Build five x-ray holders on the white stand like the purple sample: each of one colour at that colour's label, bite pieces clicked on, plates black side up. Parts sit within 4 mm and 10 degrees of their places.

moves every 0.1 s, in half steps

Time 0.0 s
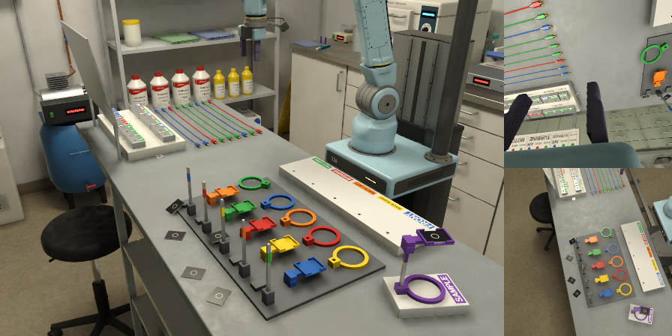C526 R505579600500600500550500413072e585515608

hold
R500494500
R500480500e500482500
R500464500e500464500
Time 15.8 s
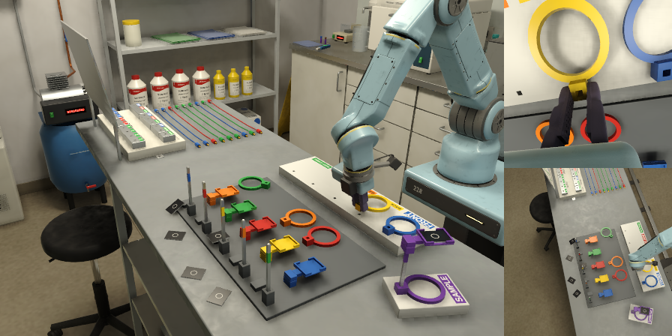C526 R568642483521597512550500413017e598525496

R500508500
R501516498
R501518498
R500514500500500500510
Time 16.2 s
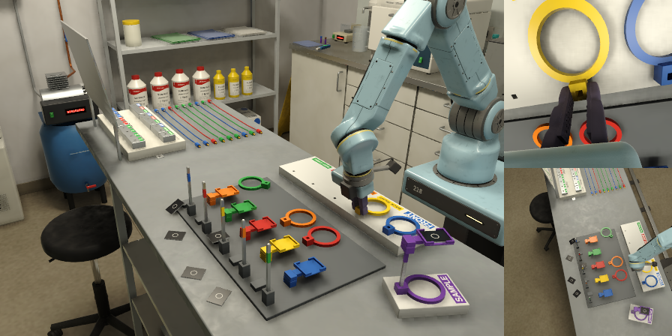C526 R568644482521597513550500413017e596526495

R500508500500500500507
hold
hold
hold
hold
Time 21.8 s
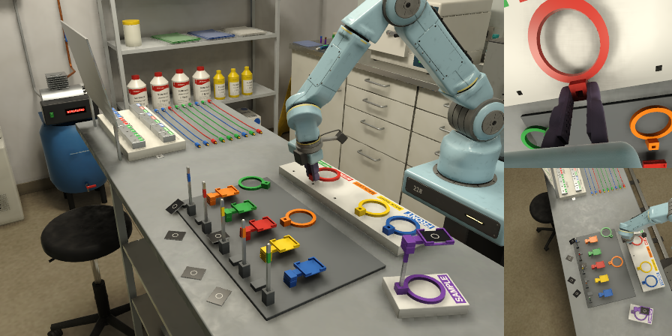C526 R545642522521597512550500413017e584528518

R501508498
R501516498
R501516498
R501512498500500500510
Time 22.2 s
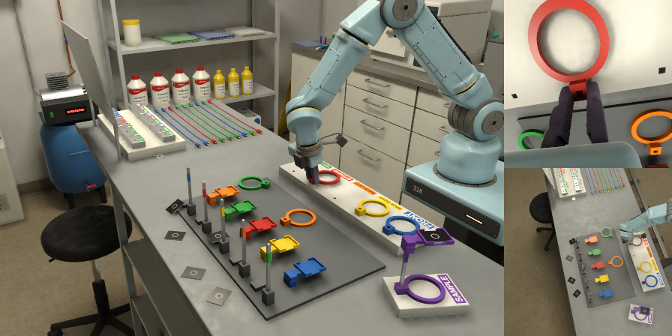C526 R545644522521597512550500413017e583529517

R500508500500500500507
hold
R500500500
hold
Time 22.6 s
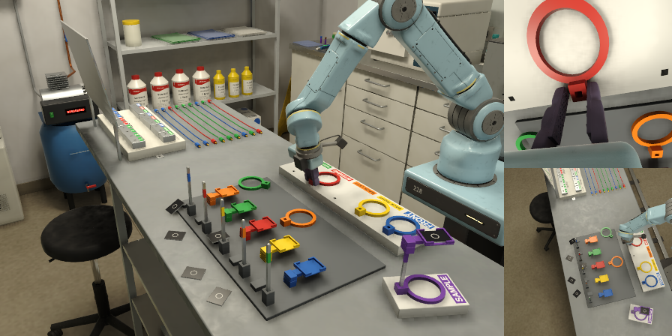C526 R545645522521597512550500413024e582530517

hold
hold
R501484498
R502470496500500500506
R500470491
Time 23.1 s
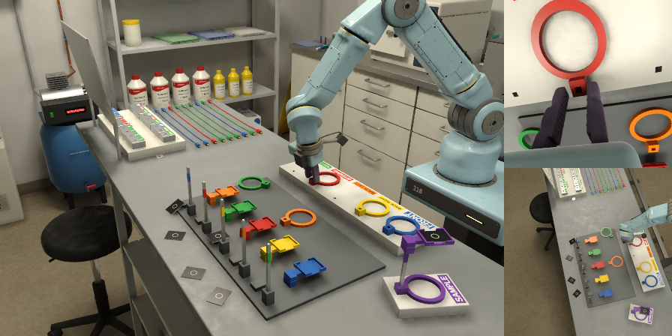C526 R545642522521597512550500413026e584528517

R494480484
R478490461
R464496435
R449504406
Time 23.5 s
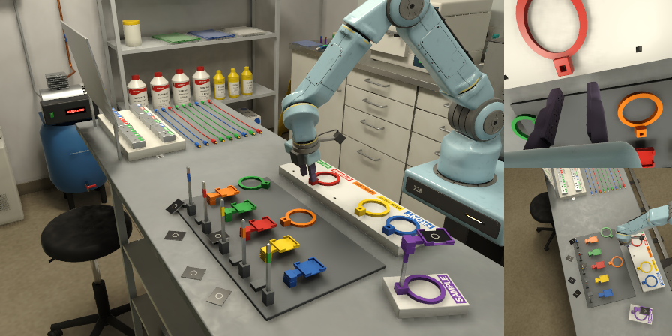C526 R541639513521597512550500413030e584529513

R440508388
R438514383
R444518390
R455518413
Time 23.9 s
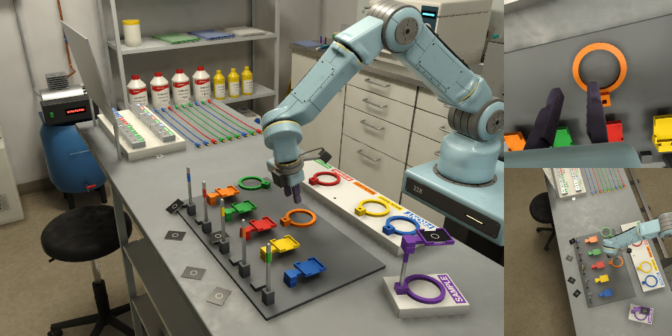C526 R527641489521597513550500413030e578541501

R467516438
R481512469
R494508489
R499504497
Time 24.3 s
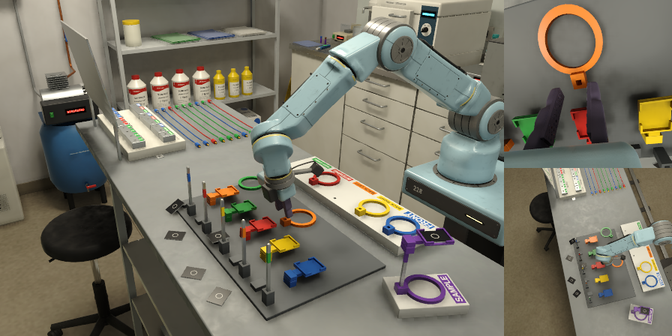C526 R523644480521597513550500413030e575548496

hold
hold
hold
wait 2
R499500502
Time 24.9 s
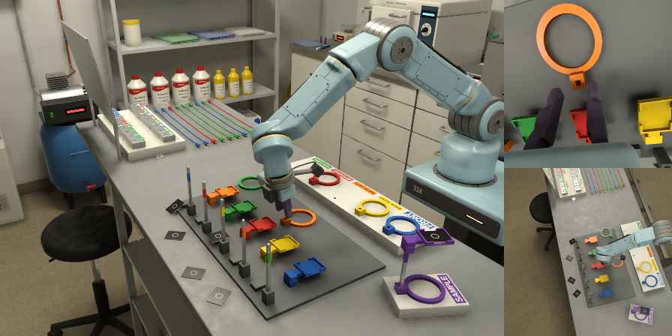C526 R523644480521597512550500413030e575548496

hold
R499500502
hold
hold
R499510502
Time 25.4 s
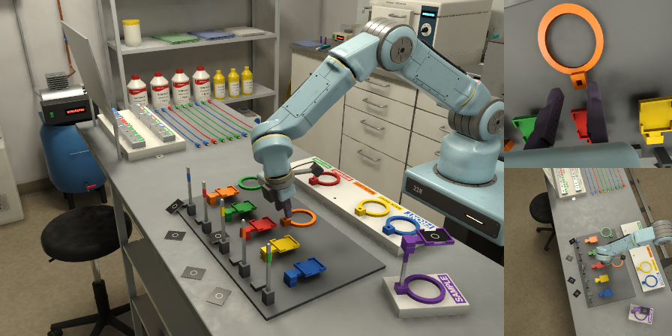C526 R523645481521597512550500413030e575548496

R499520502
R499524502
R501522503
R499518502
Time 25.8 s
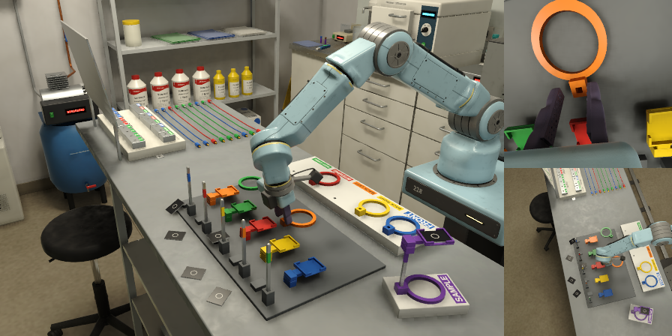C526 R522650481521597512550500413030e573550496

R499514502
R499508502
hold
hold
R500500500500502500470
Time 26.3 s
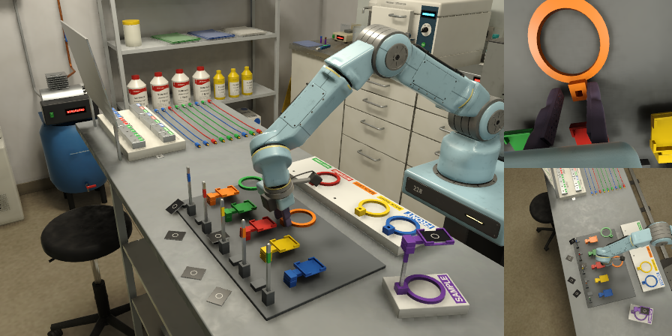C526 R522651481521597512550500413030e572551496

hold
R500500500500500500500
hold
hold
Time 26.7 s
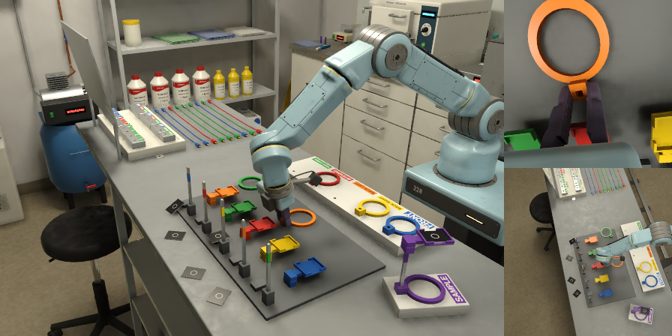C526 R522651482521597512550500413017e572551496

hold
hold
hold
R500484500
R505466503
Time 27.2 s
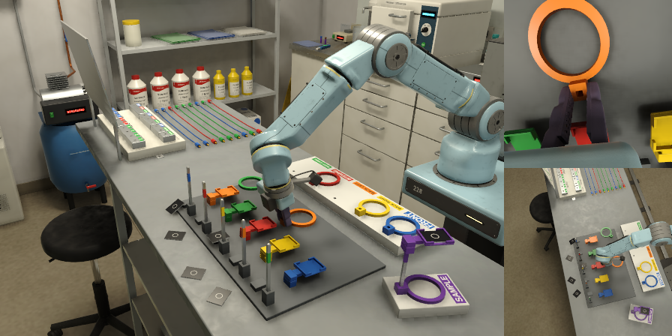C526 R522650481521597512550500413017e573551496

R521456512
R541456526
R569472546
R593490561
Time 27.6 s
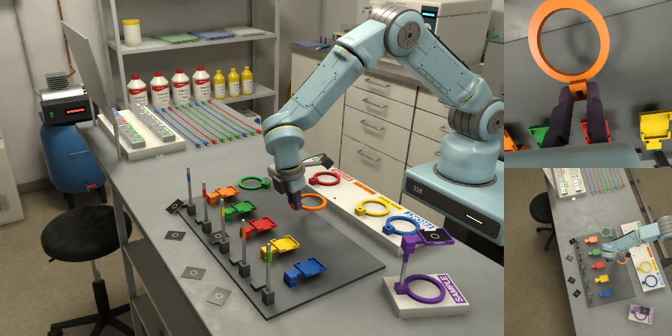C526 R532642487521597512550500413017e580539500

R604498566
R603498564
R582500552
R556500537
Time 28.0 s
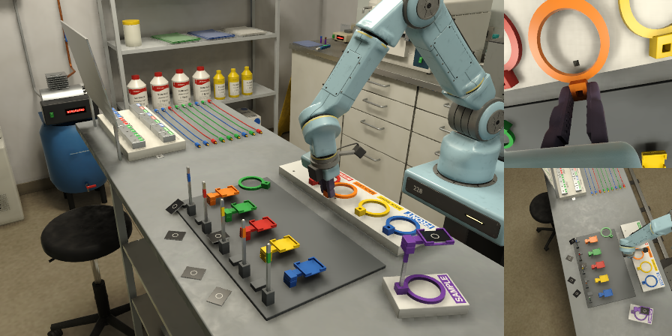C526 R553641500521597512549500413017e589527506

R526500519
hold
R500500500500498500500
hold
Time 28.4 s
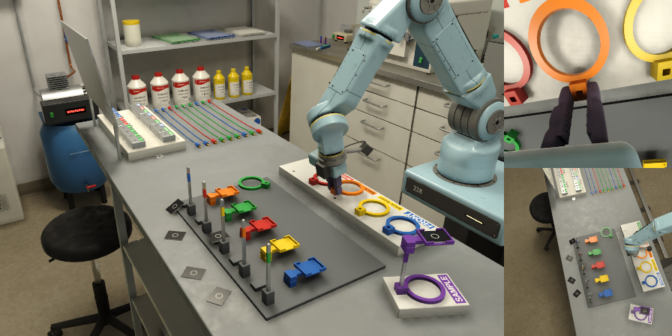C526 R556641503521597512550500413017e591525508

hold
R499508497
R499516497
R501518498
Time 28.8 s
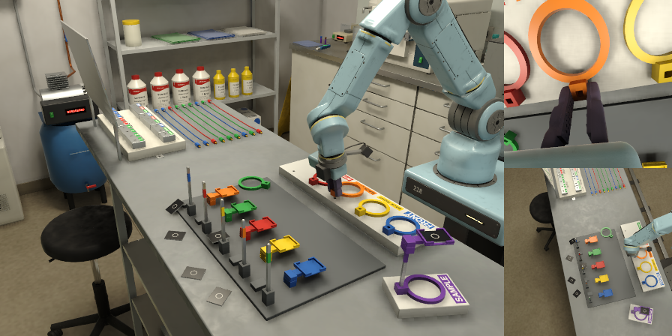C526 R556643502521597512550500414017e590526507

R500514500500500500510
R500508500500500500507
hold
hold
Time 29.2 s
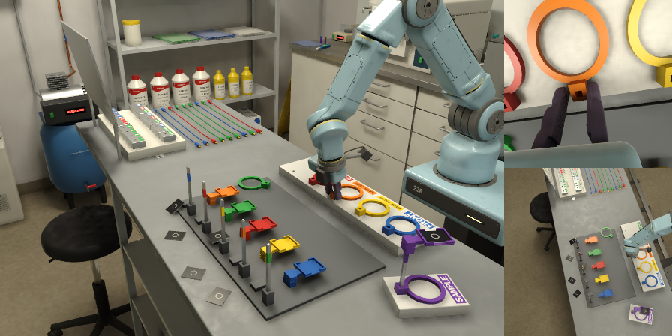C526 R556645502521597512550500414024e589527507

hold
hold
R501484498
R502470496500502500506
R497468501500504500500
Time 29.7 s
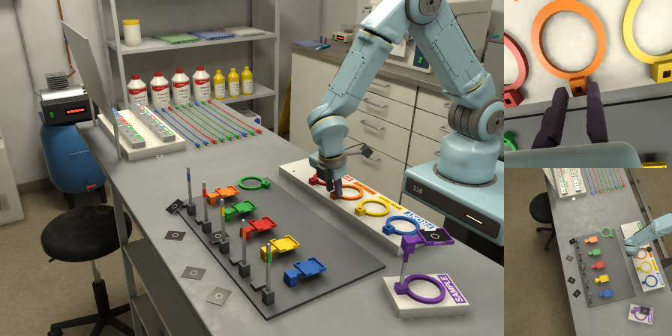C526 R556643502521597512550500413024e591525507

R486476507500508500500
R461488522499524502500
R435498536497540505500e474518514
R407506552497556505500e455532521
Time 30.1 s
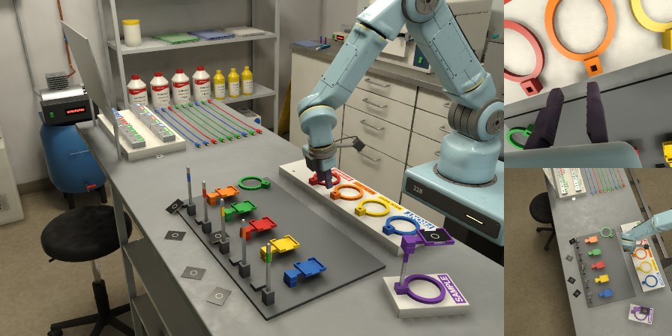C526 R551638505521597509538500407030e589526510

R390510561498568508500
R381516566500574509500
R384518565500572509500
R395520559501564507500
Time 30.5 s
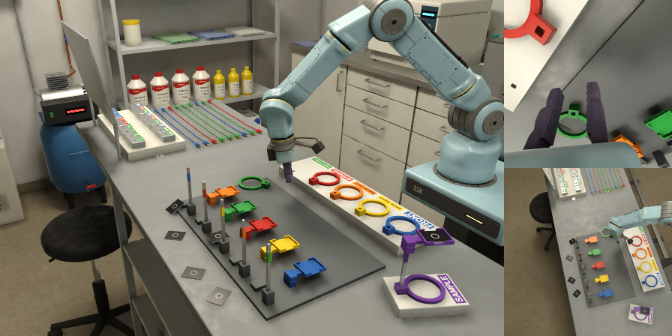C526 R523641520516599498481501402030e576537516

R413518550501552507500
R444514529502534505500
R474508514501518503500
R491502505
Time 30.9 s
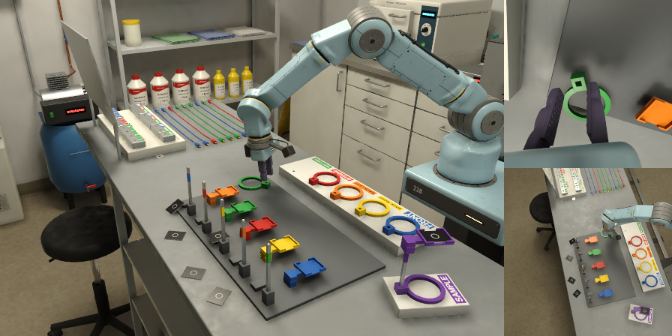C526 R510644528512599495455501411030e569545519

R496500503
hold
hold
R503508499
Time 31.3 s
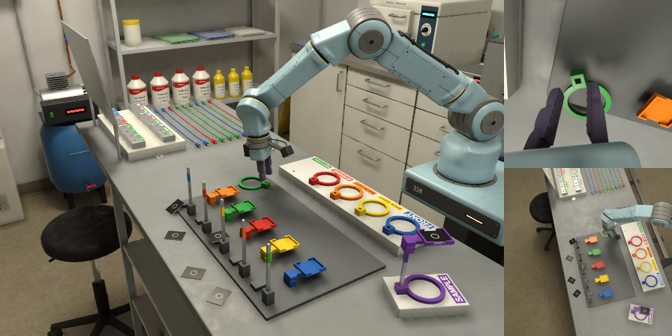C526 R510645528511599495454500411030e569545519

R503514499
R502518501
R503518504
R503516504
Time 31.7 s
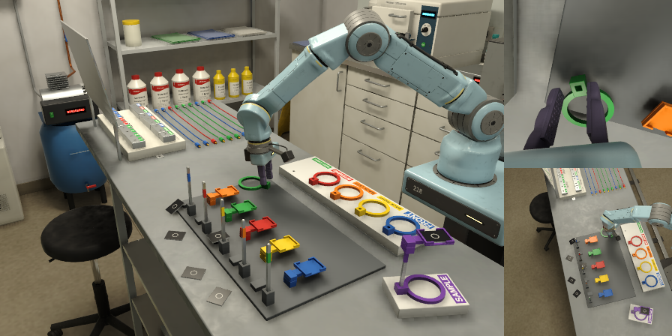C526 R511648528512599495454500411030e568547519

R502514501
R500514500
R500510500
R499506502
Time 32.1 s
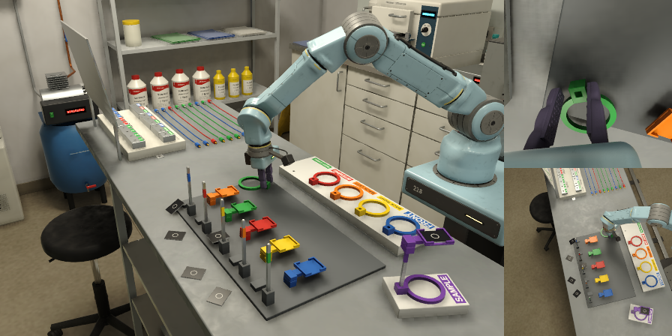C526 R511651528511599495454500411030e567548519

hold
R500500500
R500500500500500500470
R500500500
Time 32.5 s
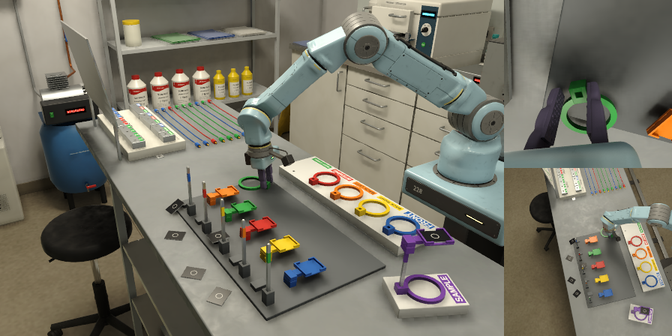C526 R511651529511599495454500411026e567548519

R500500500
hold
hold
hold
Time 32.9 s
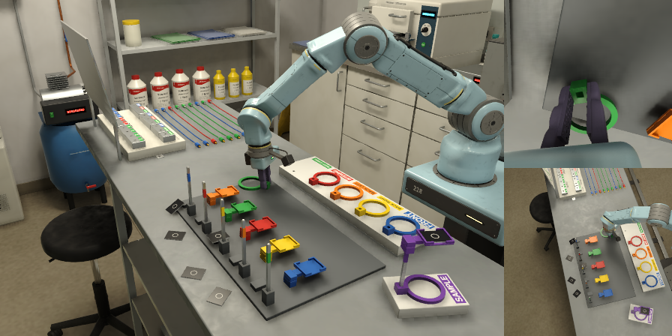C526 R511651529511599495454500411017e567548519

hold
hold
R500484500500502500500
R502466501500508500500
R508456506500524500500
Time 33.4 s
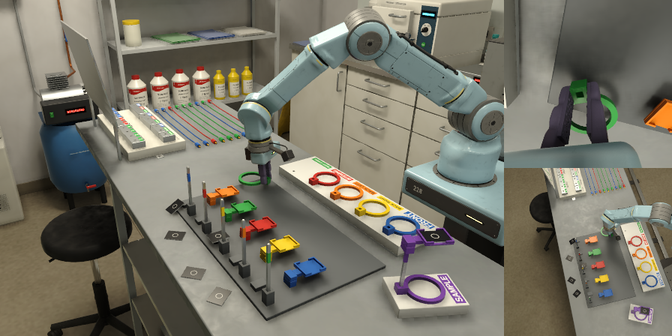C526 R511646529511599494450500413017e568546519

R515458511500544500500
R524474520500566500500
R529490523500584500500
R530498525500594500500
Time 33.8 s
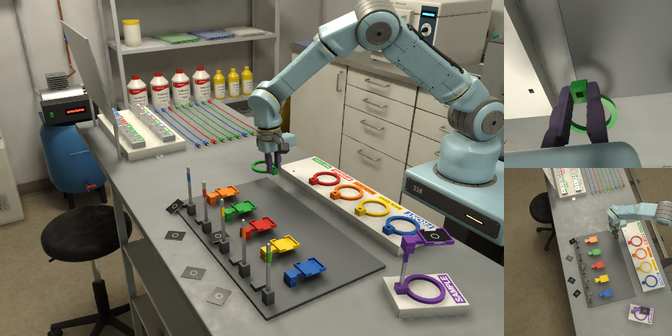C526 R516642533506599489412500452017e573540518

R529500527500594500500
R531500528500594500500
R531500528500594500500
R531500528498596499500
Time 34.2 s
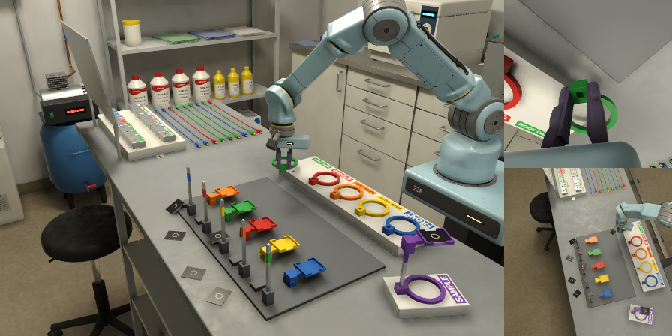C526 R523642539497599488403500522017e577537514

R531500528498596499500
R531500528500592500500
R528500524501584498500
R522502519501566498500e505508467
